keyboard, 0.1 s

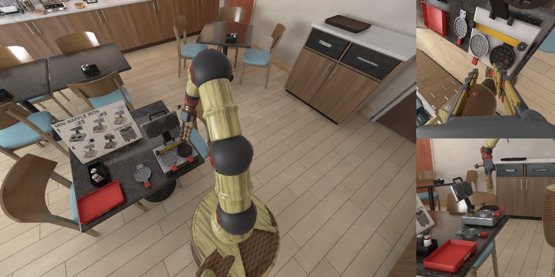R -147 762 556, -25 86 -44, 47 51 72, 39. Camera 1732, 0 81 59, 100 0 0

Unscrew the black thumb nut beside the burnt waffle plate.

> a3 f6 w16 i6 e3 l4
